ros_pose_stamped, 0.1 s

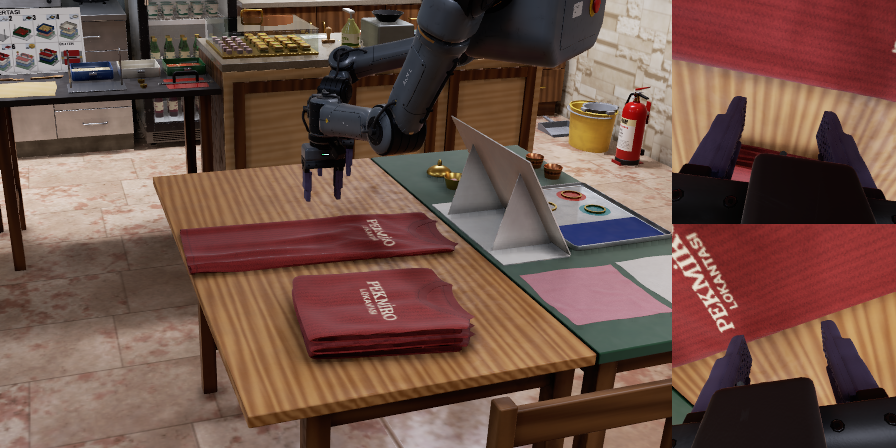R 551 -186 176, -1 0 -100, 82 58 0, 62. L 482 -25 175, 0 0 -100, -69 -72 0, 62. Base. Camera -533 1551 887, 48 -78 -39, -85 -53 2
right_pose: {position: {x: 0.5513, y: -0.1863, z: 0.1755}, orientation: {x: -0.459, y: -0.888, z: 0.000, w: 0.003}}
right_gripper: {position: 0.0619}
left_pose: {position: {x: 0.4822, y: -0.0250, z: 0.1750}, orientation: {x: -0.928, y: 0.372, z: 0.001, w: 0.001}}
left_gripper: {position: 0.0624}
base: {forward: 0.0000, left: 0.0000, turn_left: 0.000}

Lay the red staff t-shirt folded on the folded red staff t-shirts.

right_pose: {position: {x: 0.5888, y: -0.1766, z: 0.1816}, orientation: {x: -0.415, y: -0.910, z: -0.002, w: 0.000}}
left_pose: {position: {x: 0.4803, y: -0.0272, z: 0.1809}, orientation: {x: -0.929, y: 0.370, z: 0.001, w: 0.001}}
